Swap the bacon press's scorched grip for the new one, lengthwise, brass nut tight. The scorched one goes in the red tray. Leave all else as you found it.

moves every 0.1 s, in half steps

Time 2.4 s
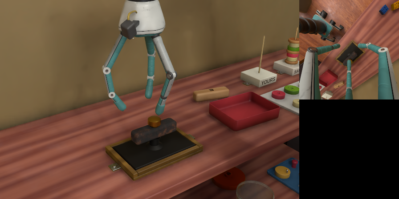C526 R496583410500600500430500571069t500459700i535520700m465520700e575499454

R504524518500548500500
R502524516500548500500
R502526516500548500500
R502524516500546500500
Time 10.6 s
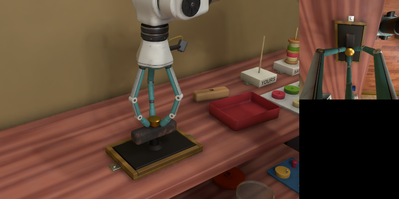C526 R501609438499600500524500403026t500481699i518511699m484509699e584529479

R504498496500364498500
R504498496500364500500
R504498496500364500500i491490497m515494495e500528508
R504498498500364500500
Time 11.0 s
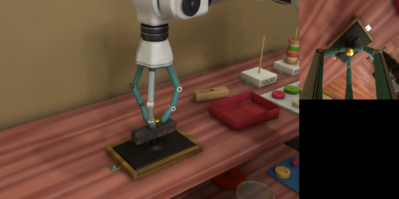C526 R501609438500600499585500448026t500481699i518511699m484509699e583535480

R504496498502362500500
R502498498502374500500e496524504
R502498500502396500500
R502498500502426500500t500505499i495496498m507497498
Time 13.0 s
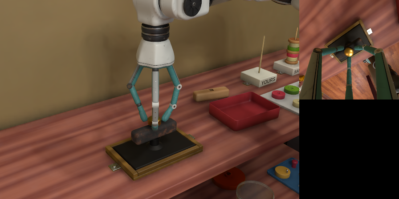C526 R501609438500600500582500443040t500473700i523513699m477513700e583535480

R500498496500638500500e502474494
R500498496500638500500
R500498496500638500500e502472492
R500498496500636500500
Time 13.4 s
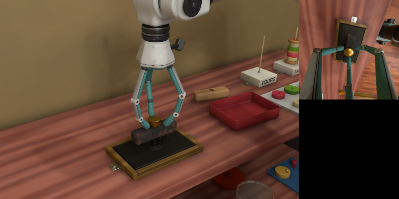C526 R501609438500600500518500402040t500473700i523513699m477513700e583530479

R500498498500636500500e504466490
R500498498500638500500
R500498498500638500500e502468488
R500498496500638500500e502470488
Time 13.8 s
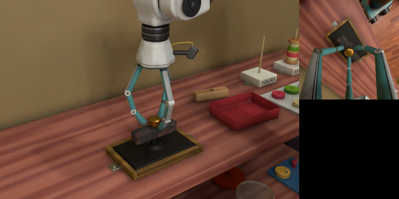C526 R502609438500600500443500418040t500473700i523513699m477513700e584525477

R500500496500636500500e502466486
R500498496500636500500
R500498496500638500500e500462482
R500498498500638500500
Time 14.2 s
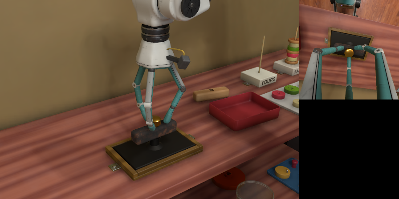C526 R502609437500600500402500482040t500473700i523513699m477513700e584519474

R498498498500638500500e500460478
R500498498500638500500
R500498496500636500500e500458474
R500498496500636500500
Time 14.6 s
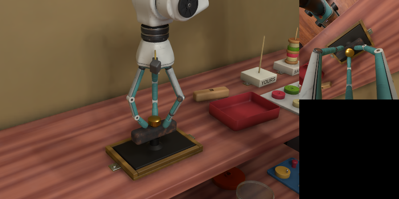C526 R502609437500600500418500557040t500473700i523513699m477513700e583512470

R500498496500636500500e499456468
R500498498500638500500
R500498498502638500500e497454462
R500498498502638500500
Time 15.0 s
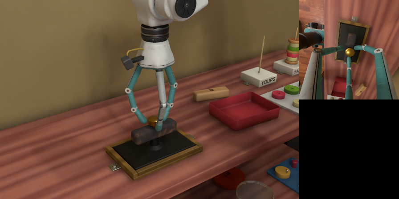C526 R502609438500600500483500599040t500473700i523513699m477513700e583504465

R500498496500634500500t500503500i498499500m503499500e493452454
R500498496500616500500t500505500i496498500m505497500
R498498498500590500500t500505500
R500498498500556500500t500505500i496498500m504497500
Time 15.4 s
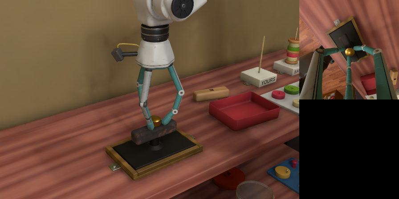C526 R502609437500600500545500590031t500479700i521511699m482510700e582497457

Rt500505500i500501500m504497500
R500498498t500505500i501501500m505497500
Rt500503499i496499499m503499499
Rt500507498i491495498m507496497
hold
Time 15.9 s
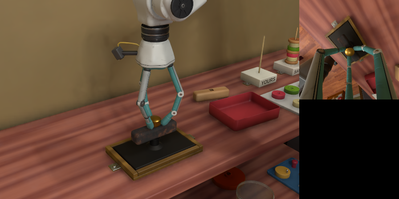C526 R502609437500600499551500586027t500481700i519511699m484509700e582496456

Rt500507498i492495498m508494497
R500498496502496500500m509494497
R500498498502478500500
R500498498500452500500
R502498498500418500500e507532536
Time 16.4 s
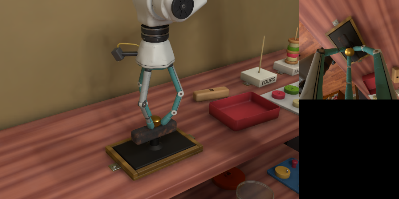C526 R502609437500600500541500591027t500481700i519511699m484509699e582497458

R502498498500390500500
R502498498500370500500e507548546
R502498498500362500500
R500498498500360500500t500507498i492494498e505550542
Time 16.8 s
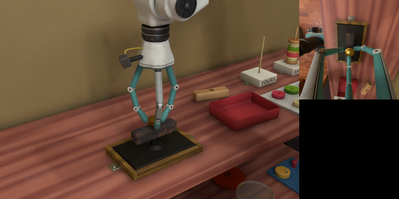C526 R502609438500600500475500597027t500482700i519512699m484509699e583504465

R500498498500360500500t500508497i491493497m510493496
R500498498500360500500t500509497i489492496m511492496e503550536
R500498498500360500500t500510497i488491496m513491495
R500498498500360500500e501548530
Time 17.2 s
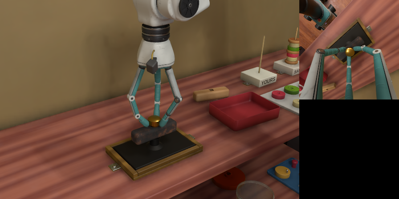C526 R502609438500600500413500549026t500482699i519512699m484509699e584512471

R500498498500358500500
R500498498500358500500m513492495e502542524
R500498498500358500500
R500498496500360500500
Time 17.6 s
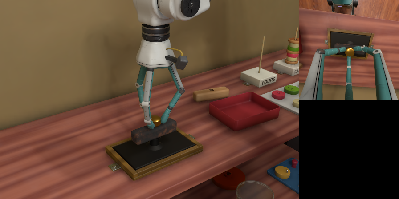C526 R502609438500600500402500481026t500482699i518512699m483509699e584519475

R498498496502360500500e498538516
R498498496502358500500i490490496
R500498496502358500500
R500498496500358498500e496538512
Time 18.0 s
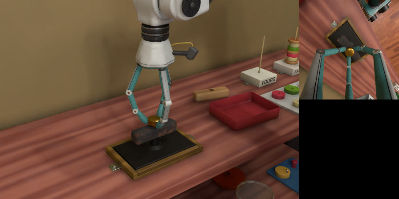C526 R501609438499600500455500411026t500482699i518511699m483508699e584526478

R500498496500360498500
R500498496500360500500e494530510
R500496496500358500500
R502496496500358500500e500524508
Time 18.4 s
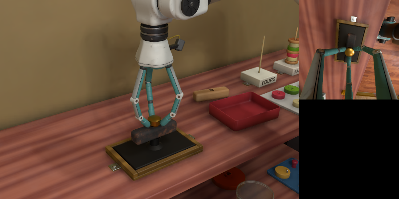C526 R501609438500600500534500406026t500482699i518511699m483508699e583531479

R502498496502358500500t499510497i491491496m515493495
R502498496502360500500
R502498496500364500500e498526506
R502496496500382500500
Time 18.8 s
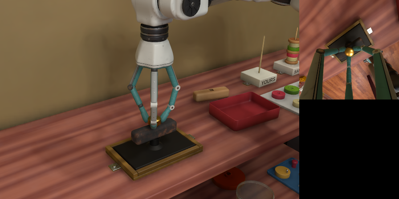C526 R501609438500600500591500459026t500481699i518510699m484508699e583536480

R502498498500406500500t499508498i493494498m510495497
R502498498500440500500t500503499i497498499m503498499
Rt500499500i500501500m499500500
R500498498t500499500i501501500m499501500
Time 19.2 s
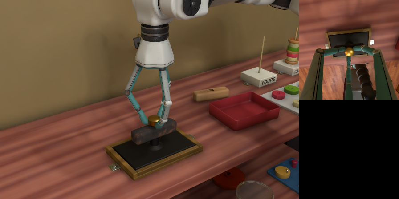C526 R501609438500600499600500500028t500480700i519511699m483508700e583538481

Rt500499500i502501500m499502500
Rt500498500i502501500m498502500
Rt500495500i505502500m495503500
Rt500495500i503502500m496503500
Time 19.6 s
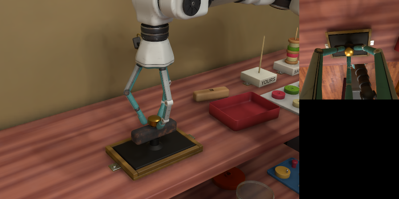C526 R501609438500600499600500501037t500475700i523513699m478511700e583538481

Ri501501500
R500498496502512500500
R500498496502532500500
R500498496500564500500m500501500e502488498
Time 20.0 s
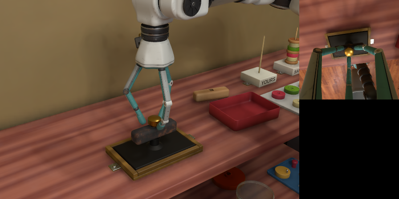C526 R501609438500600500600500491040t500473700i523513699m477513700e582538481

R500498498500598500500
R500498498500622500500
R500498498500634500500e502476494
R500498496500640500500
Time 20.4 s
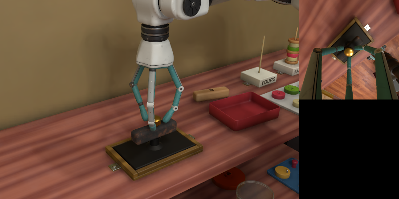C526 R501609438500600500572500430040t500473700i523513699m477513700e583535480

R500498496500642500500e504468492
R500498496500642500500
R500498498500642500500e502466490
R498496498500640500500
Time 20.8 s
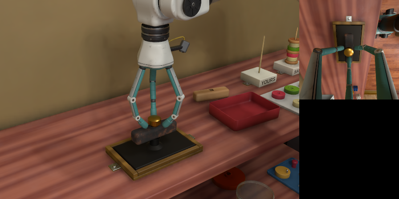C526 R501609438500600500498500400040t500473700i523513699m477513700e583529479

R500498496500640500500
R500498496500642500500e500470488
R500500498500642500500
R498496498500642500500e500464484
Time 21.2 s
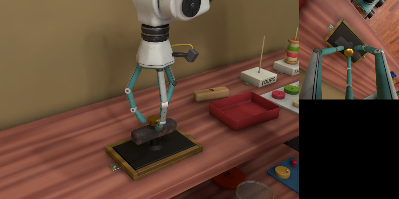C526 R501609438500600500426500432040t500473700i523513699m477513700e584524477

R500498496500640500500
R500496496500640500500e498460480
R500498496500642500500
R500498498500642500500e500456476
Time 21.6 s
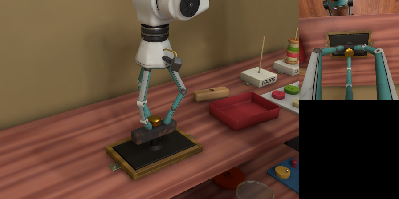C526 R501609437500600500400500506040t500473700i523513699m477513700e584517474

R500498496500642500500
R500498498500642500500e499456472
R500498496500640500500
R500498496500640500500e501456470
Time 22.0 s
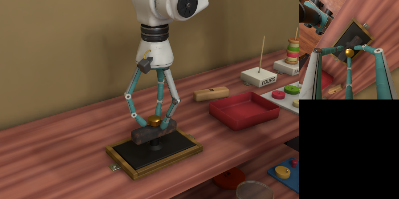C526 R501609437500600500428500570040t500473700i523513699m477513700e583510469

R500498496500640500500
R500498498500642500500e497452460
R500498498500642500500
R500498498500630500500t500506500i496498500m505497500
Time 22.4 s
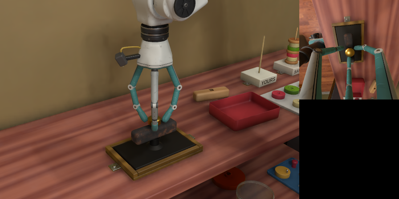C526 R501609437500600500511500599040t500473700i523513699m477513700e583502462

R500498498500608500500e493462460
R498498498500576500500t500505500i496498500
R500498498502542500500t500506500i501500500m505497500
R500498496i501501500
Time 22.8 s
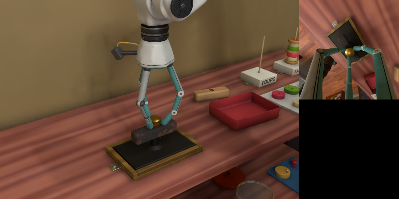C526 R501609437500600500551500586029t500481700i521511700m483510700e582496457

Rt500501500m500499500
Rt500504498i493497498m505496497
R500498498500500500500t500509497i488493497m511493496
R500498498500496500500t500510496i487492496m512492495
R500498498500478500500t500507498i492495498m509494497
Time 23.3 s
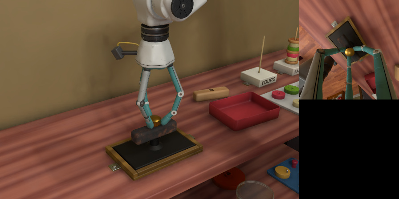C526 R501609437500600500550500586026t500482699i519511699m484509699e582496456

R500498496500452500500
R502498496500418500500
R502498498500388500500e509544546
R502498498500370500500
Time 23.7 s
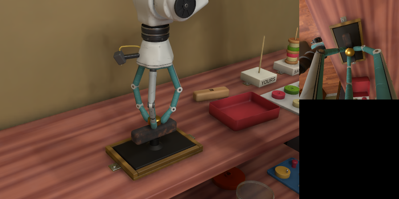C526 R502609437500600500505500600026t500482699i519512699m484509699e583501461

R502498498500362500500e505550544
R502498498500360500500
R502496498500360500500t500508498i491493497m510494497
R502496498500360500500t500509497i489492496m512493496e503550536
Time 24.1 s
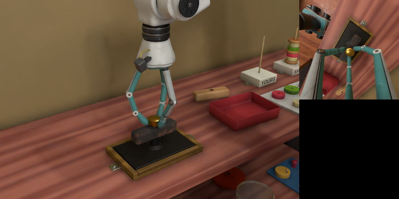C526 R502609438500600500432500573026t500483699i519512699m484510700e584509469

R502498498500360500500t500509497i488491496m513491495
R500498498500360500500e503544528
R500498498500358500500
R500496498500358500500m513492495
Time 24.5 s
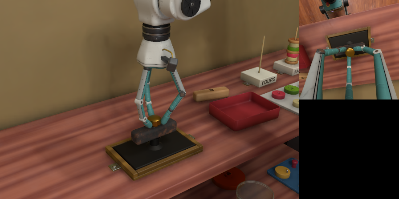C526 R502609438500600500400500501026t500483699i518512699m483510699e585516474

R500496498500358500500e500544522
R500498496500360500500
R500498496502360500500e496536514
R500498496502360500500
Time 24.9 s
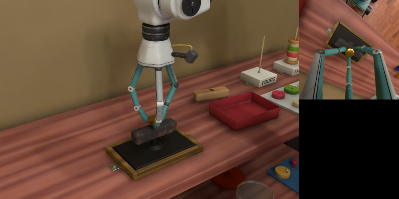C526 R502609438499600500430499429026t500483699i517512699m483509700e584523477

R500496496502358500500e498532512
R500498496500358498500i491490496m515493495
R500496496500358498500
R500498496500358500500e496532510
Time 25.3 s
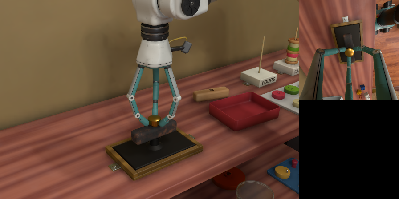C526 R501609438500600500504500400026t500482699i518511699m483509699e584529479

R500496496500360500500
R500498496502360500500
R500496496502360500500e498530508
R500498496502358500500
